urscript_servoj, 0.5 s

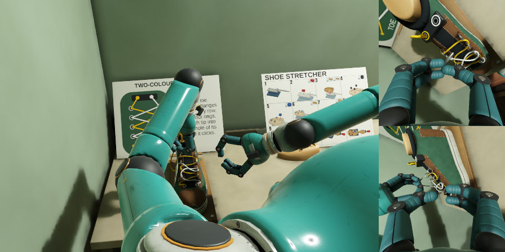R joints 72 74 -77 131 14 -39 -104, 493 -106 139, 69 52 -50, -40 -29 -87, 13, tips 0 -16 130, 12 15 130, -12 14 130. L joints 84 9 -34 64 35 -108 64, 590 -14 154, 27 7 -96, -92 -25 -28, 0, tips 0 8 130, 12 -4 131, -12 -2 131. Torso joints 471. Base. Camera -125 320 613, 79 -42 -44, -49 -87 -5
servoj([1.2573, 1.2857, -1.3491, 2.2933, 0.2514, -0.6771, -1.8073]) # right
rq_move(229) # right
set_thumb([0.000, -0.016, 0.130]) # right
set_index([0.012, 0.015, 0.130]) # right
set_middle([-0.012, 0.014, 0.130]) # right
servoj([1.4622, 0.1611, -0.5885, 1.1241, 0.6148, -1.8831, 1.1145]) # left
rq_move(255) # left
set_thumb([0.000, 0.008, 0.130]) # left
set_index([0.012, -0.004, 0.131]) # left
set_middle([-0.012, -0.002, 0.131]) # left
set_torso([0.471])
set_base([0.000, 0.000, 0.0000])

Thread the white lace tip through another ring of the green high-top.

set_index([0.012, 0.014, 0.131]) # right
servoj([1.4575, 0.1154, -0.6034, 1.0596, 0.5934, -1.8320, 1.1305]) # left
set_thumb([0.000, 0.006, 0.128]) # left
set_index([0.012, -0.001, 0.129]) # left
set_middle([-0.012, 0.000, 0.130]) # left
set_base([0.000, 0.000, -0.0002])
